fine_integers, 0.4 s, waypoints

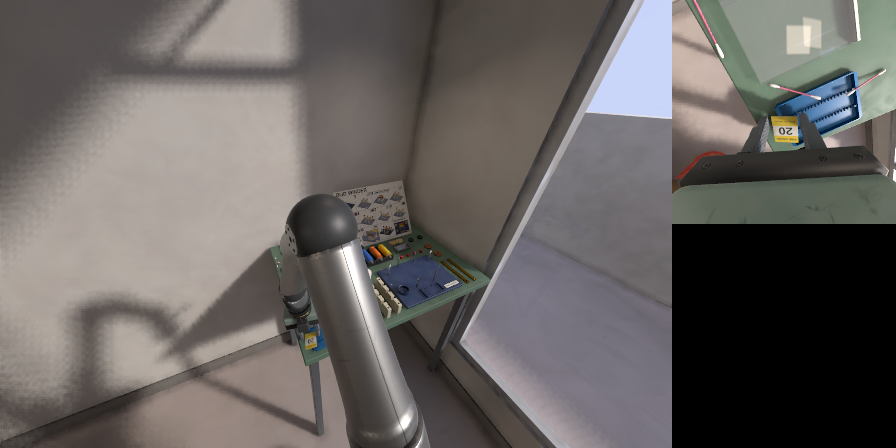R 448 13 21, -5 -14 -99, -28 -95 14, 44. Base. Camera 14 113 718, 77 -35 -53, -41 -91 0
44752,1259,2102,29669,-4333,-409,4385,0,0,0

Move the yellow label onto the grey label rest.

44750,1198,1617,29648,-4344,-277,4385,-57,0,0
